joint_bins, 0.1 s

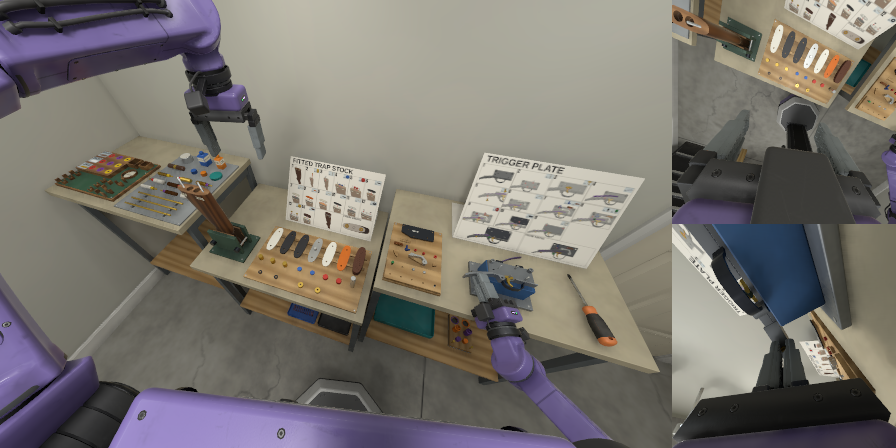R joints 132 127 6 119 89 -34 82, 453 -372 942, 100 7 0, -2 31 -95, 8. L joints 151 25 28 76 0 -106 52, 545 263 1257, 0 0 -100, 0 -100 0, 94. Torso joints 818. Base. Camera 127 7 1529, 64 6 -77, 9 -100 0

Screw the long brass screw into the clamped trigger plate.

129 128 128 128 128 128 128 48 128 128 128 128 128 128 128 255 128 128 128 128
